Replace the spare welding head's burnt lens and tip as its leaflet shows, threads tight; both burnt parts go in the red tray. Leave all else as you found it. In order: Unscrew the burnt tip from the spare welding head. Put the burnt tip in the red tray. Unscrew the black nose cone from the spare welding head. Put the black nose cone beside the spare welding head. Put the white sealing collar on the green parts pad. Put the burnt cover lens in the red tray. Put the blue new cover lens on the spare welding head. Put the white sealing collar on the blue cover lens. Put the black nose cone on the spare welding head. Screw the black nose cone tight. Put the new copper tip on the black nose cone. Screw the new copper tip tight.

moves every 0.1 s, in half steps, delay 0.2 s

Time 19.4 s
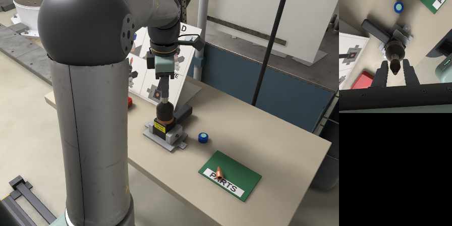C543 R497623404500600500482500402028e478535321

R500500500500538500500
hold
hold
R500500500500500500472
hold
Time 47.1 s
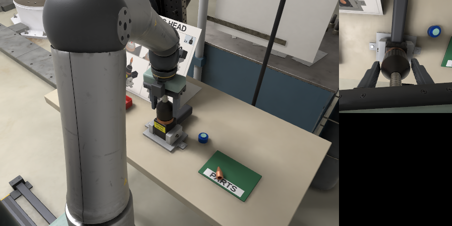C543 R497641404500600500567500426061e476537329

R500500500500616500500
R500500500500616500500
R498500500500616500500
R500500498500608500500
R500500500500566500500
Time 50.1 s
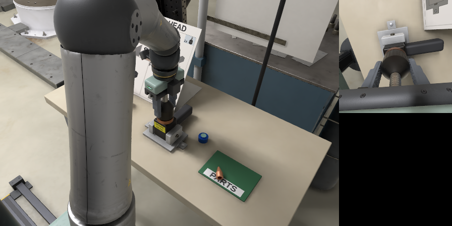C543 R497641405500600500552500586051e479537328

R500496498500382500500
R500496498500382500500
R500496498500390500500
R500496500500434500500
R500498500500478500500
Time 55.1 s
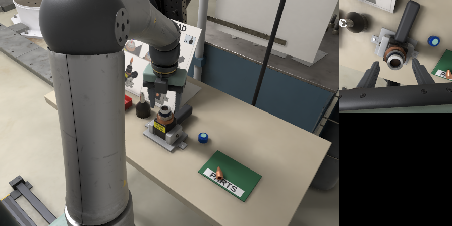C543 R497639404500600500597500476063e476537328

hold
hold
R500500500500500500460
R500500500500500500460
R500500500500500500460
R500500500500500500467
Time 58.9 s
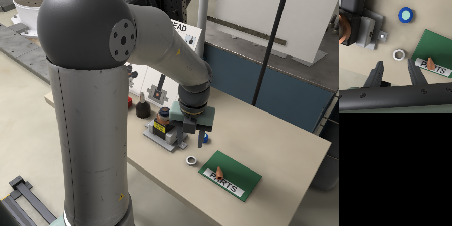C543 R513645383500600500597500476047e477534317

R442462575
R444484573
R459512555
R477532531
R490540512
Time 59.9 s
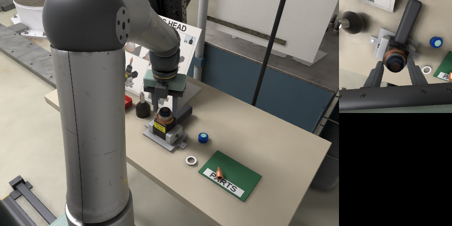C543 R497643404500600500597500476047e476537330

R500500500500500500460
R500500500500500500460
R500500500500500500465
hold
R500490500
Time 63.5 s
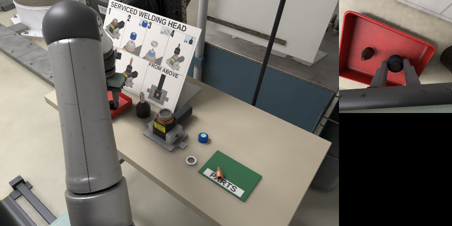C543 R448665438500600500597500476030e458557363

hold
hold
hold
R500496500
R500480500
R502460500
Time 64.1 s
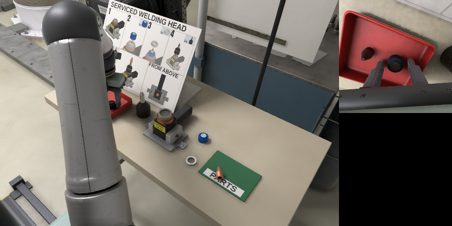C543 R448665438500600500597500476047e458557363

R512434496
R526414489
R548416477
R567430469
R581444462
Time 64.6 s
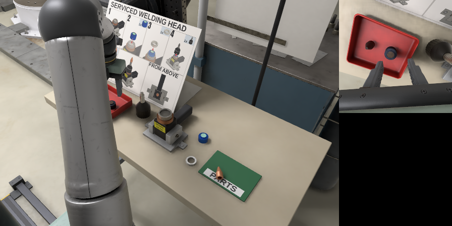C543 R454647435500600500597500476047e462549354

R587456460
R593468458
R595478456
R595486456
R597492456
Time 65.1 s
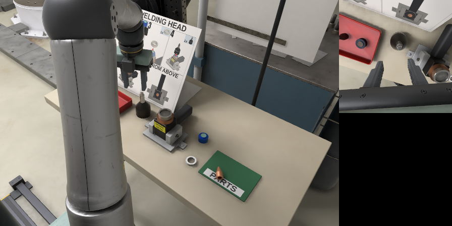C543 R478635424500600500597501476047e471541341

R597500456
R597508456
R595518456
R593524456
R589536460
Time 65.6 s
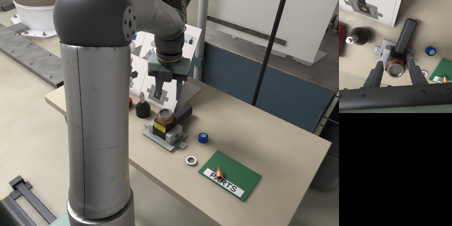C543 R508637409499600500597501477047e478539334

R583550462e518508518
R569566468
R552576477
R532566485
R512550494
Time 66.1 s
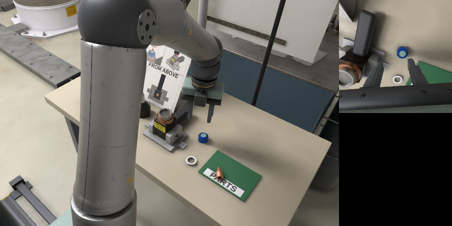C543 R527654401499600500597501476047e485541339

R502526498
hold
hold
hold
R500518500
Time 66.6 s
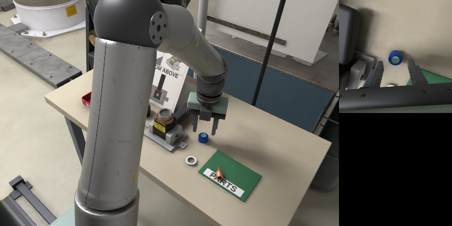C543 R527659400500600500597500476047e487543342

R500536500
R500536502
R500526500
R500514498
hold
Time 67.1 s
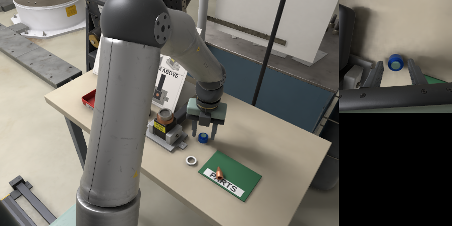C543 R527666400500600500597500477047e488545346

R500500500
hold
R500500500500500500460
R500500500500500500460
R500500500500500500468
hold
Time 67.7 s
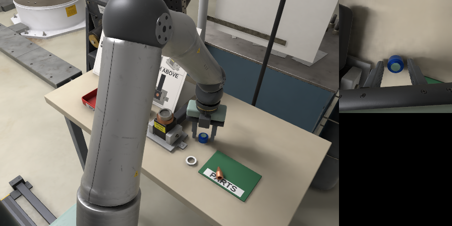C543 R527666400500600500597500476030e488546347

R500496500
R500482500
R500464500
R492440500
R482422502
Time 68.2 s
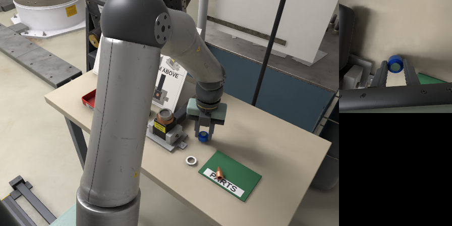C543 R527662400500600500597500476030e488544344

R466418505
R450424507
R436432507
R426442510
R422456510
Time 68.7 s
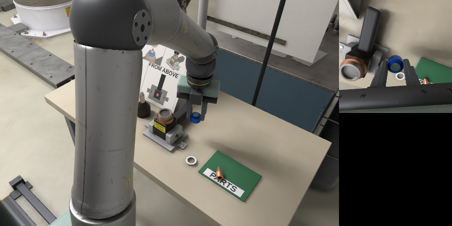C543 R516641402500600500597500476030e480538331

R422470510
R436490507
R454508505
R478524504
R494530502
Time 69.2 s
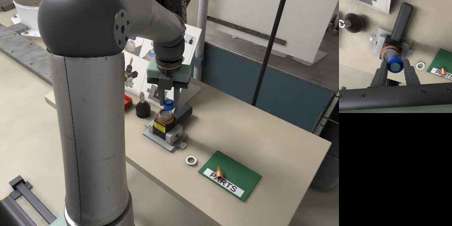C543 R498635404500600500597500476030e476536326

R500522500
hold
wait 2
R500500500
R500502502
R500504502
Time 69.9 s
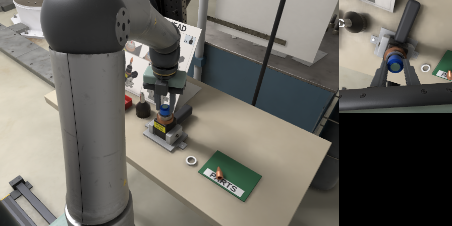C543 R497640404500600500597500476030e476537328

R500508500
R500510500
R500510500
R500508500
R500508498
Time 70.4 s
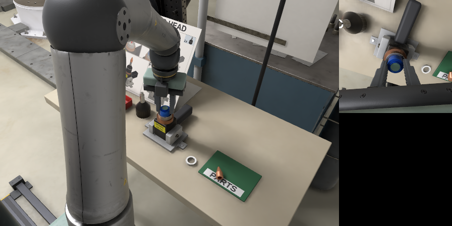C543 R497642405500600500597500476030e476537329

R500508500
R500504500
hold
hold
R500504500500500500517
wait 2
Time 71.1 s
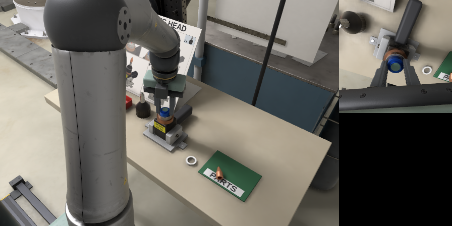C543 R497643404500600500597500476039e476537330

hold
R500490500
R500474500
R502462496
R506458492
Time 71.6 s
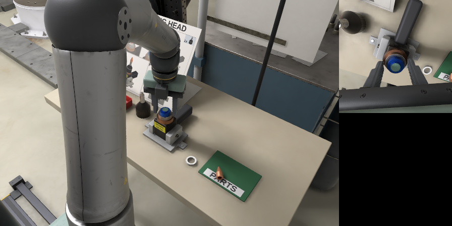C543 R497641404500600500597500476047e476537329

R521468476
R541488449
R553510431
R554528427
R551548435
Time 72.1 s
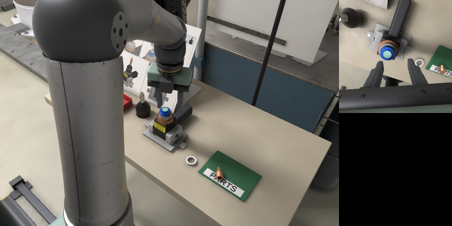C543 R505635394500600500597500476047e477535319

R545564441
R535574453
R525580465
R516574480
R508558490
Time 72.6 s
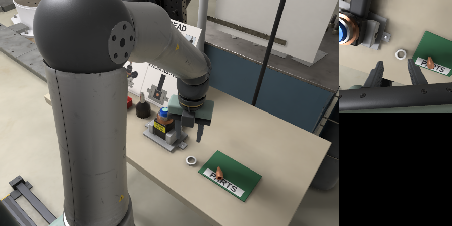C543 R516653379499600500597501476047e480535321

R502536496
hold
hold
hold
R500500502
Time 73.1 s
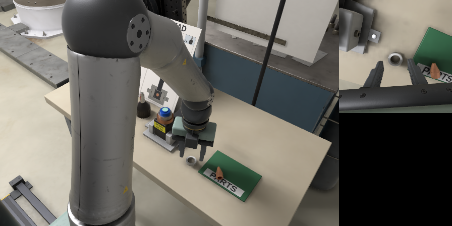C543 R517662378500600500597500476047e482537327

R500508502
R500522502
R500528500e501508526
R500526500
R500516500
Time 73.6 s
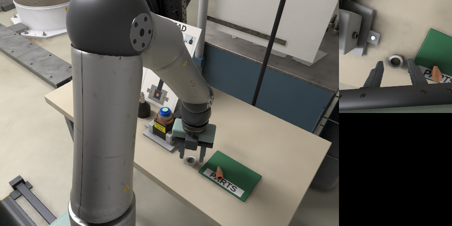C543 R517666378500600500597500477047e482538331

hold
hold
R500500500
hold
R500500500500500500460
R500500500500500500460
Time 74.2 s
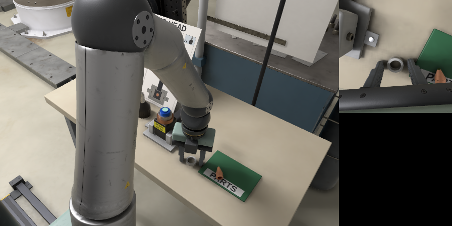C543 R517668378500600500597500476047e483539332

R500500500500500500469
hold
R500490500
R500472500
R496448504
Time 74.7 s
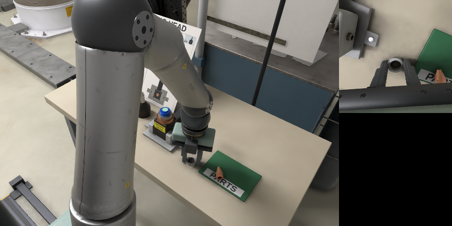C543 R517666378500600500597500477031e483538332

R492424510
R484412520
R473414535
R463422549
R457432557
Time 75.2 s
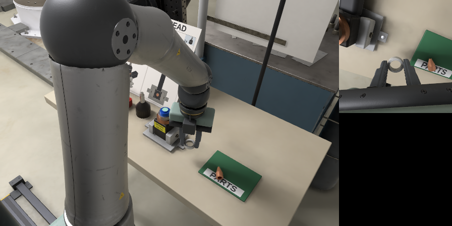C543 R512644384500600500597500476031e478535319

R451444565
R447456569
R451474563
R461494551
R477514533
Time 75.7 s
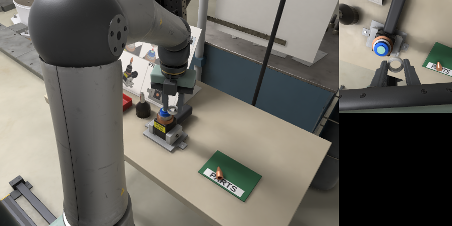C543 R499632402500600500597500476031e476535322

R490530512
R498528502
R500514500
hold
hold
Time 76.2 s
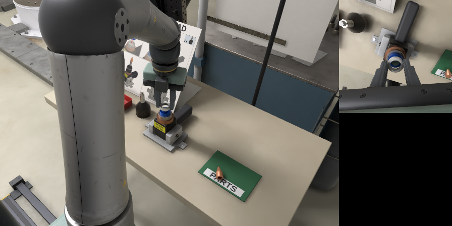C543 R497638405500600500597500476031e476537328

hold
R500502500
R500504500
R500506500
R500508500
R500510500
R500510500
